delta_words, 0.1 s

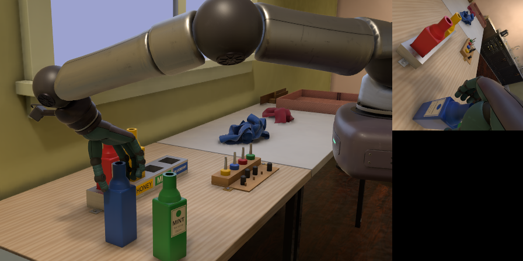R -161 320 874, 22 97 -13, 53 0 85, 60, tips 15 9 124, 21 83 125, 4 85 125, -12 85 122, -27 84 110. Base. Camera 458, 0 24 97, 100 -1 0

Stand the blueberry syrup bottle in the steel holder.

R down 24 tipaway 0 close 9t500505500i500495500m500495500r500495500l500497500 B500500500
